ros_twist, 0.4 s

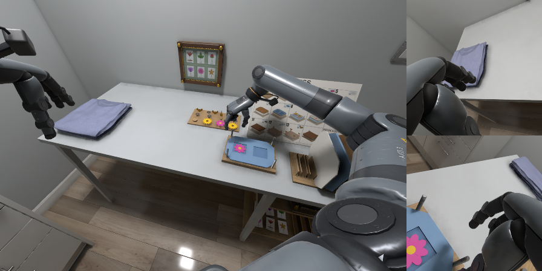R 567 -360 113, -1 -1 -100, 27 96 -1, 42, tips 17 7 124, 27 86 125, 6 44 74, -13 40 66. L 497 162 355, 0 0 -100, -100 0 0, 96, tips 17 13 122, 29 -106 123, 6 -107 125, -18 -107 121. Base. Head -22 43. Camera 127 -31 552, 67 -27 -69, -37 -93 0

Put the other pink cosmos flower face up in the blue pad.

right_twist: {linear: {x: 0.097, y: -0.006, z: 0.004}, angular: {x: 0.01, y: -0.01, z: -0.68}}
right_gripper: {position: 0.042}
right_thumb: {thumb_x: 0.000, thumb_y: 0.000, thumb_z: 0.000}
right_index: {index_x: 0.000, index_y: 0.000, index_z: 0.000}
right_middle: {middle_x: 0.000, middle_y: 0.000, middle_z: 0.000}
right_ring: {ring_x: 0.000, ring_y: 0.000, ring_z: 0.000}
left_twist: {linear: {x: 0.000, y: 0.000, z: 0.000}, angular: {x: 0.00, y: 0.00, z: 0.00}}
left_gripper: {position: 0.096}
left_thumb: {thumb_x: 0.000, thumb_y: 0.000, thumb_z: 0.000}
left_index: {index_x: 0.000, index_y: 0.000, index_z: 0.000}
left_middle: {middle_x: 0.000, middle_y: 0.000, middle_z: 0.000}
left_ring: {ring_x: 0.000, ring_y: 0.000, ring_z: 0.000}
cmd_vel: {linear: {x: 0.000, y: 0.000}, angular: {z: 0.000}}
head: {pan: 0.00, tilt: 0.00}
